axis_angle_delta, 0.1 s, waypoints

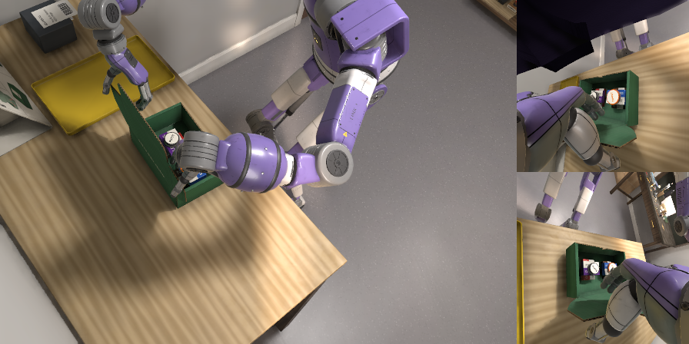R 600 -9 191, 42 10 -90, -75 59 -29, 68, tips 15 5 125, 21 87 126, 4 88 125, -12 88 122. L 561 258 188, 43 3 -90, 55 79 28, 72, tips 15 -3 125, 21 -90 125, 4 -90 125, -12 -90 122. Base. Camera 758 765 1201, -32 -39 -87, -88 45 13

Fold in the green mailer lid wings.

right position: -0.1 -0.2 -1.2; rotation: 0.35 -0.08 -0.93 2.1; gripper: 5.9; thumb: 0.0 0.5 0.0; index: 0.0 -0.5 0.0; middle: 0.0 -0.6 0.0; ring: 0.0 -0.5 0.0
left position: 0.0 0.0 -1.0; rotation: -0.50 -0.18 0.85 2.1; gripper: 6.2; thumb: 0.1 -1.0 0.0; index: 0.0 0.7 0.0; middle: 0.0 0.3 0.0; ring: 0.0 0.5 0.0
base: 0.0 0.0 0.0
